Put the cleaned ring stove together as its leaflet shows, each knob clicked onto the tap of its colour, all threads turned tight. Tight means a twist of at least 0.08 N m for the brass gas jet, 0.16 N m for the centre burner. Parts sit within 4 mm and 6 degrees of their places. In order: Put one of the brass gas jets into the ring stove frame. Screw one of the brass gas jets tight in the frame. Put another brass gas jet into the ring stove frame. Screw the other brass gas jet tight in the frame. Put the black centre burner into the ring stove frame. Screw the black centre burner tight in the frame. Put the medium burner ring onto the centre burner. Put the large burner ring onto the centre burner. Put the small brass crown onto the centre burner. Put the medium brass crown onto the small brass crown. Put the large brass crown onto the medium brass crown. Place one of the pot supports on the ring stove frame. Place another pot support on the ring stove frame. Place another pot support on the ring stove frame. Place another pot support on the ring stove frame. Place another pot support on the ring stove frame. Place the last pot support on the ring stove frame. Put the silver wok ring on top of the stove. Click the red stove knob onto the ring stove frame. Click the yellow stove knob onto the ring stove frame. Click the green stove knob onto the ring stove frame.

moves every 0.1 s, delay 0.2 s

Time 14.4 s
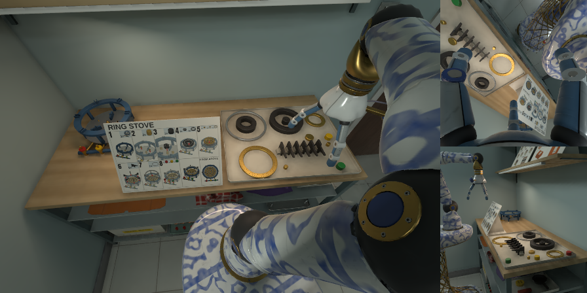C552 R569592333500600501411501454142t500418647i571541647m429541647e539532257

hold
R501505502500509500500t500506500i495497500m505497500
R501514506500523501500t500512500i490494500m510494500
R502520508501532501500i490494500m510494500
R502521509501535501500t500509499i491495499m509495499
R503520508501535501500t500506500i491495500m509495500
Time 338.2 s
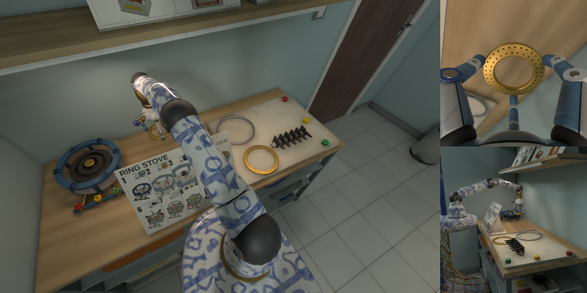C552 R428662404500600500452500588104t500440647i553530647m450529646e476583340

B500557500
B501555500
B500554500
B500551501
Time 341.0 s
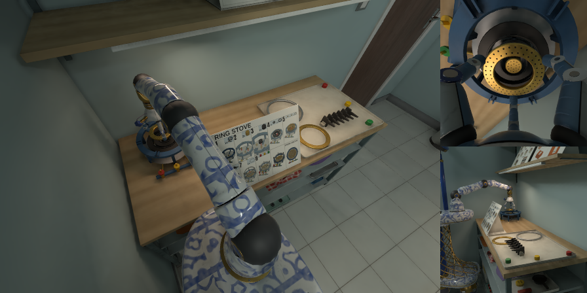C552 R429665406500600500452500588104t500440647i552530647m450529646e476587341

R501510501
R500505500
R500501500
hold
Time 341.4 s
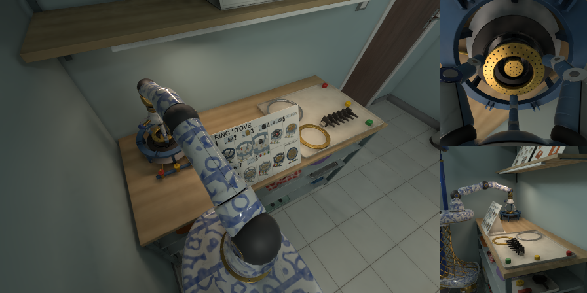C552 R430670407500600500452500588104t500440647i552530647m450529646e476589342

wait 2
R500499499
R500500499
R500501499
R500502499
R500503499
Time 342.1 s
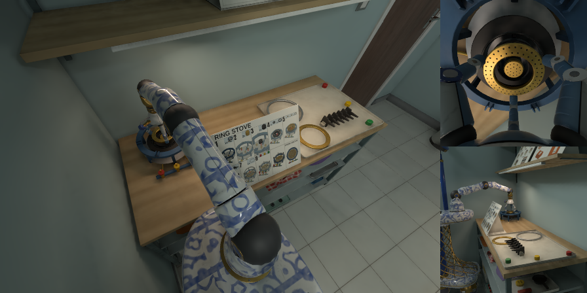C552 R430671407500600500452500588104t500440647i552530647m450529646e475589342

R500504499
R501504500
R501504500501500500500
R500504500
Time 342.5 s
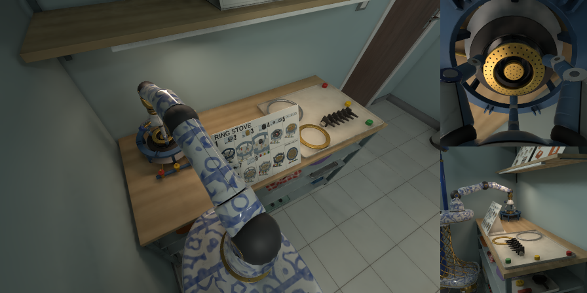C552 R430673407500600500452500588104t500440647i552530647m450529646e475590342

R500504500
R500505500
R500504500
R500498500
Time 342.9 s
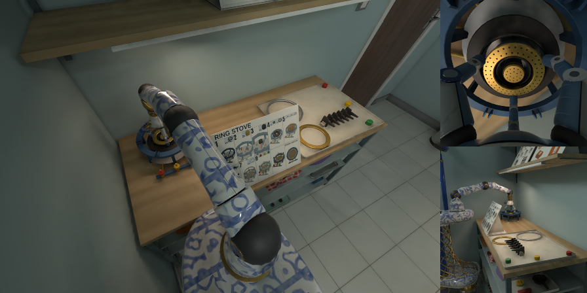C552 R430675407500600501452499588104t500440647i552530647m449529646e475590342

R500498500
hold
hold
hold
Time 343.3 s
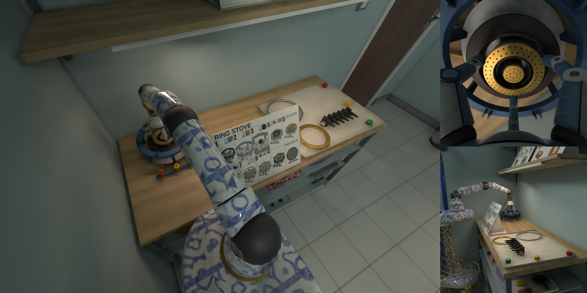C552 R430675407500600501452499588104t500440647i552531647m449529646e475590342

hold
Rt500511501i483493500m517493500
Rt500504500i493497500m507497500
R500498500500501500500t500499500i501500500m499500500
Ri501500500m499500500
R500497500500501500500t500498500i501501500m499501500
R501497499t500497500i502501500m498501500
R500494499t500495500i504502500m496503500
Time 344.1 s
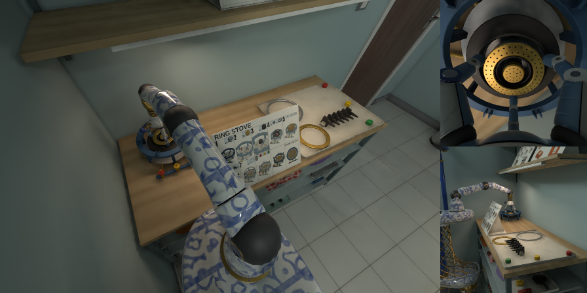C552 R430675407500600501453499588106t500438647i553531647m448530646e475590342

R500491500500501500500t500497500i503501500m496503500
R500487500
R501486500
R500490500
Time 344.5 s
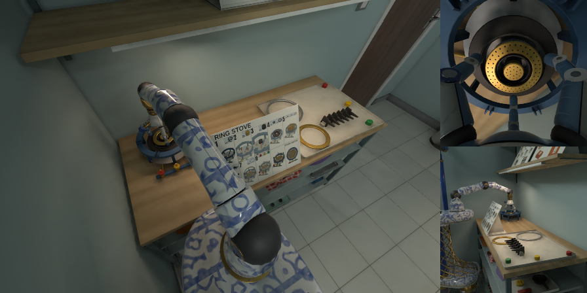C552 R430672407500600501454499589114t500434647i556533647m444532647e475588342

hold
hold
hold
hold
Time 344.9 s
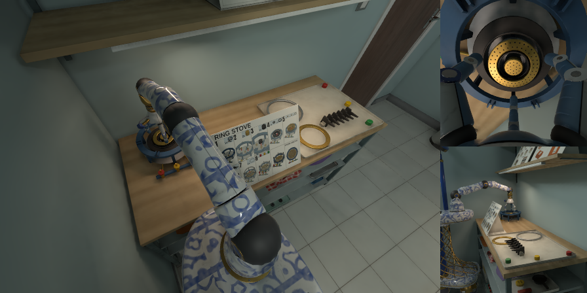C552 R430668407500600501454499589115t500434647i556532647m444533647e475587341

R510497504501489494500t500507500i495497500m505497500
R519495509503478488500t500513500i491495500m510494500
R523495512504473485500i490494500m510494500
R523495511503474485500i490494500m510494500
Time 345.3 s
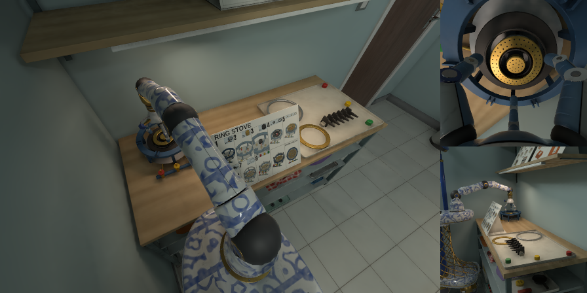C552 R434667409507600503442502581105t500440647i553530647m448530647e475588341

R519496508501479487500t500503500i490494500m510494500
R514497506501485490500t500503500i490494500m510494500
R507498504500491494500t500505500i490494500m510494500
R503499501500497497500t500507500i496498500m504497500
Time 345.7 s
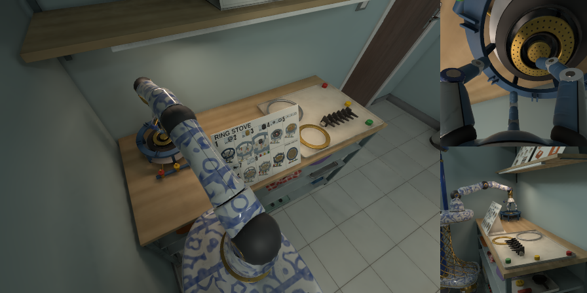C552 R442666413523597511421512560081t500448647i541523647m460523647e474589341

R501500500t500511500i495498500m504497500
Rt500501500i498499500m502499500
Rt500505499i490495498m509495498
Rt500504500i498499500m502499500
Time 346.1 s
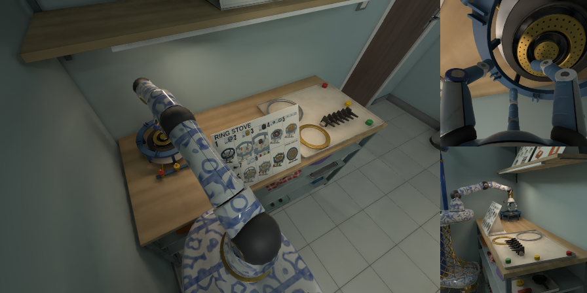C552 R443666413525596511420514558066t500457647i535520647m465520647e473590341

Rt500506499i496498499m504498499
Rt500511498i491495498m509495498
Rt500502500i502501501m498502501
Ri504502501
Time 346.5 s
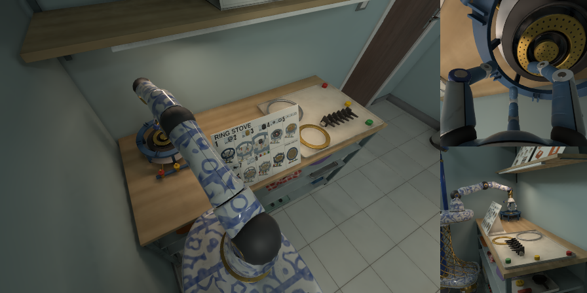C552 R443666413525596511420514558054t500463646i529517646m471517646e473590341

Rt500496501
hold
hold
Rm499500500
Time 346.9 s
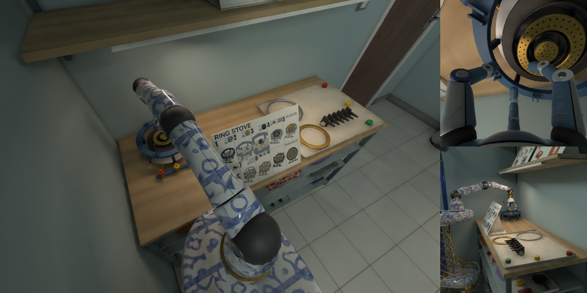C552 R443666413525596511420514558060t500462647i533519647m467519647e473590341

R500500500
R500502500
R500505500500499500500
R500506500
R500506500
R500505500
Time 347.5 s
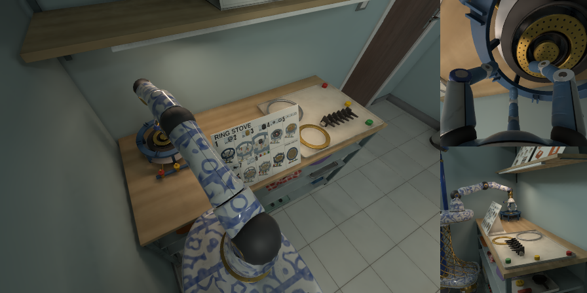C552 R442667413525596511419514557060t500462647i533519647m467519647e473591341

R501505500
R501505500
R500505500
R500504500
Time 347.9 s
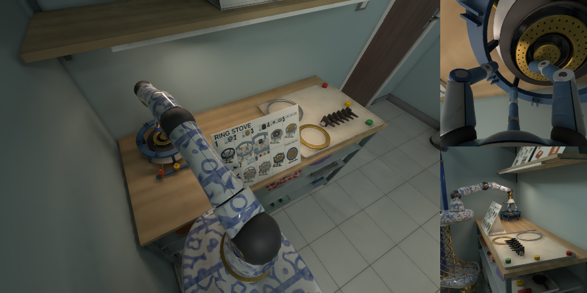C552 R443670413525596511419514557060t500462647i533519647m467519647e473591341

R500503500
R500503500
R500503500
hold
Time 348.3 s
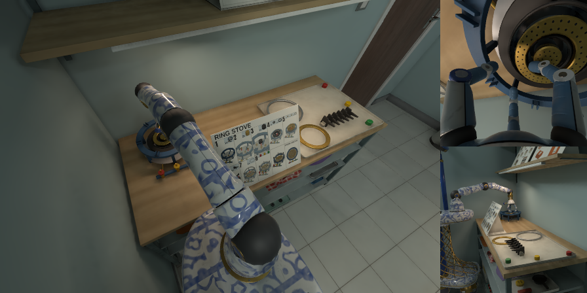C552 R443671413525596511419514557060t500462647i533519647m467519647e473592341

R500500500
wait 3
Ri501501501
hold
R501500500i502501501
R502501500501501500500
R503501501i502501500
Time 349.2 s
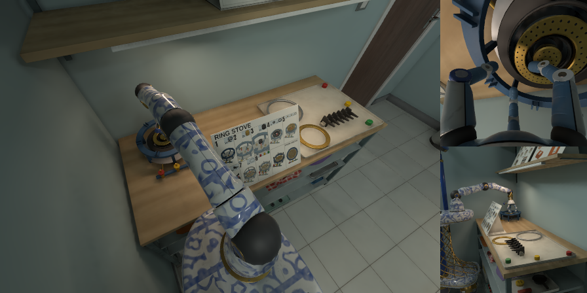C552 R442671413525596511419514557060t500462647i532519647m467519647e473592341

R503501501
R503501502
R503500502
R503500501i501501500
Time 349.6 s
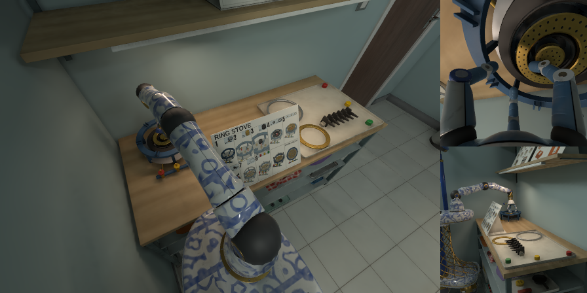C552 R444672414525596512420513558061t500462647i534519647m467519647e473591341

R504500501
Ri499500500
R502500501i498499500
hold
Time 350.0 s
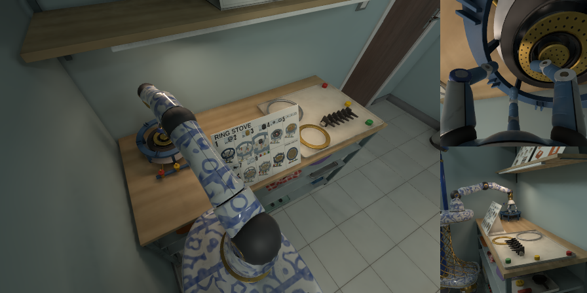C552 R445672414525596512420513558062t500462647i535520647m467519647e474591342

hold
hold
R498499499
R497498499
R498494499
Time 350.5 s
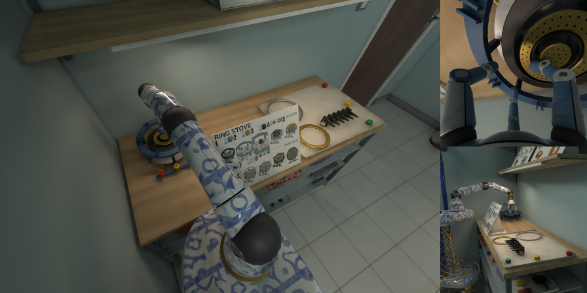C552 R445672414525596512420513558061t500462647i533519647m467519647e474591342

R500488500
R500482500
R500479500
R500486499
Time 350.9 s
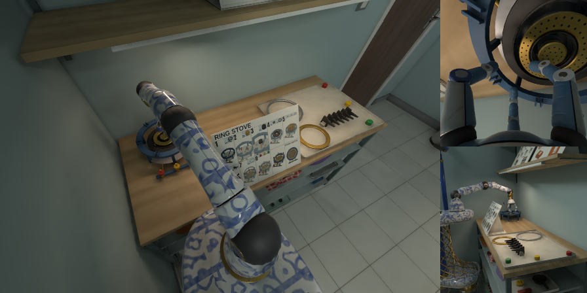C552 R444667414525596512420513558061t500462647i533519647m467519647e474589341

R500494500
hold
hold
hold
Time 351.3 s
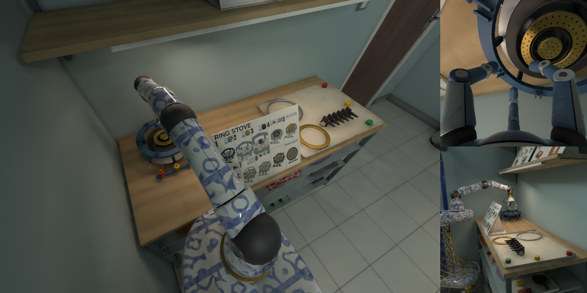C552 R444664414525596512420513558061t500462647i533519647m467519647e474588341

R510499493497498505500t500495500i505503500m495503500
R519498486494497510500t500489500i509505500m490506500
R524496481493497514500t500484500i514508500m486508500
R522496482493497514500t500485500i513508500m487508500
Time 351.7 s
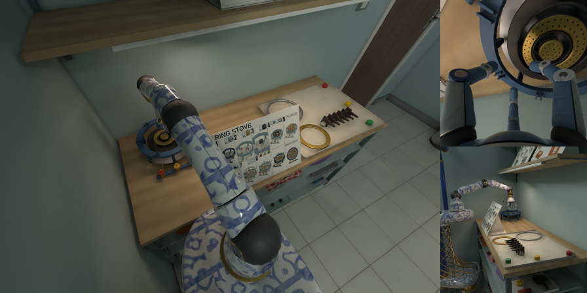C552 R448664411518598509418510556069t500457647i537521647m463521647e479579340

R518497485494497511500
R514498489495498508500
R507499494497499505500
Ri501500500
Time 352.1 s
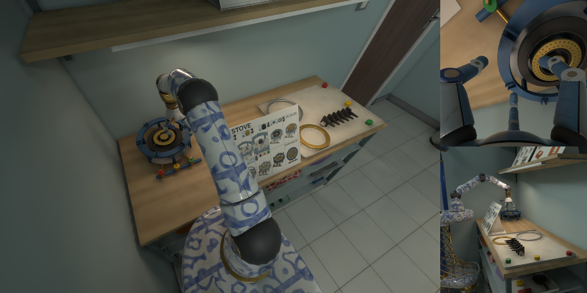C552 R455663405502600502414501552098t500443647i549529647m451529647e490567339

hold
hold
hold
hold
hold
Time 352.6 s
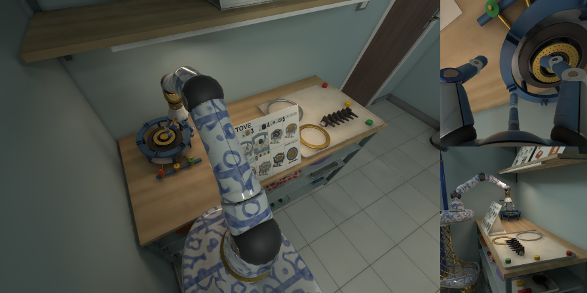C552 R455663404500600500414500552099t500443647i550529647m451529647e492567339

B500498500
B500493500
B499485500
B499477499
B499469499
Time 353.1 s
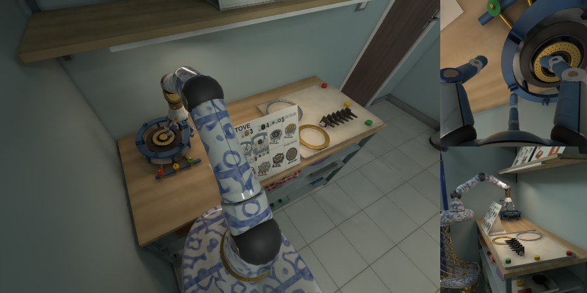C552 R456663404500600501414500552099t500443647i550529647m451529647e492567340

B499462499
B498455499
B498450499
B497445499
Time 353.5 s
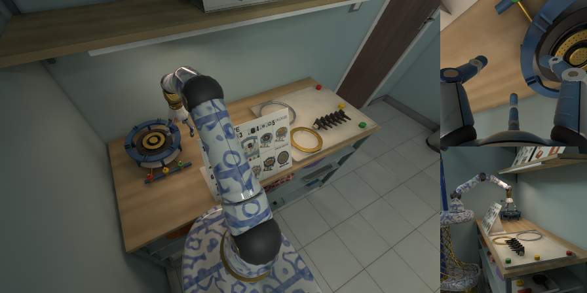C552 R455663404500600501414500552099t500443647i550529647m451529647e492567340

B497442498
B497439498
B498437499
B498437499
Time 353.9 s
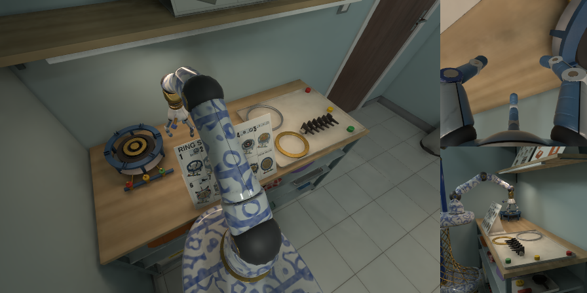C552 R455663404500600501414500552099t500443647i550529647m451529647e492567340

B497438498
B497442498
B498444499
B498449499
